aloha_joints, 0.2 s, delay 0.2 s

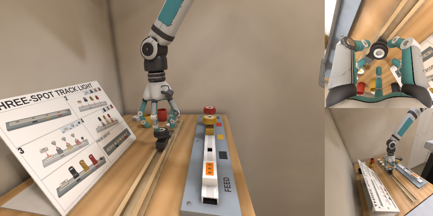R joints 4 41 100 0 39 2, 607 -33 109, 0 0 -100, 100 -10 0, 75, tips 0 -45 147, 43 -14 146, 27 37 147, -26 37 147, -43 -13 146. Torso joints 760. Base. Camera 314 497 318, 45 -86 -25, -89 -45 -8
[0.063, 0.707, 1.750, 0.002, 0.678, 0.034, 0.47, 0.000, -0.045, 0.147, 0.043, -0.014, 0.146, 0.027, 0.037, 0.147, -0.026, 0.037, 0.147, -0.043, -0.013, 0.146, 0.760, 0.000, 0.000, 0.000]

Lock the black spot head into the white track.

[0.065, 0.757, 1.735, 0.002, 0.644, 0.032, 0.40, 0.000, -0.041, 0.146, 0.039, -0.013, 0.146, 0.024, 0.033, 0.145, -0.024, 0.033, 0.146, -0.039, -0.012, 0.146, 0.760, 0.000, 0.000, 0.000]
